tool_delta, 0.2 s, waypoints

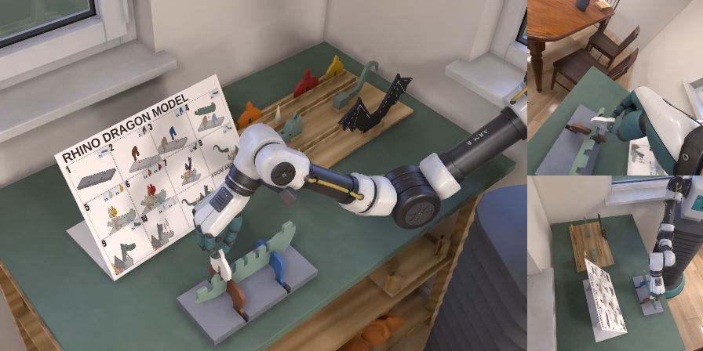R -50 968 791, 0 100 -1, -79 -1 -61, 0, tips 15 36 124, 16 56 125, 6 44 71, -10 40 63, -21 39 57. Base. Camera 1152, 2 70 72, 100 -3 0

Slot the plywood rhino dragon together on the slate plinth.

R500500511500500499500t500502500i500497500m500500501r500500500l500500501 B500500500
